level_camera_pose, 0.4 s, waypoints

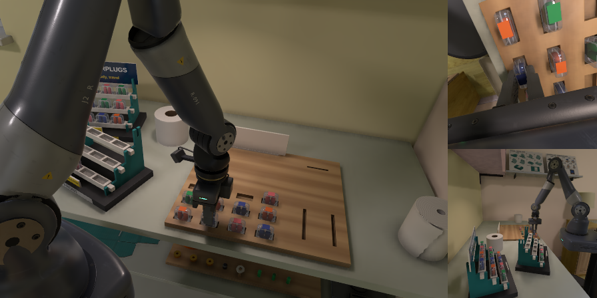R -6 535 490, 0 100 0, 23 0 97, 15. Base. Camera 1320, 3 58 82, 100 -5 0
R499634373500600500523500597015 B500500500

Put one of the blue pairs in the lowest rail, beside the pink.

R497620373500600500524500597014
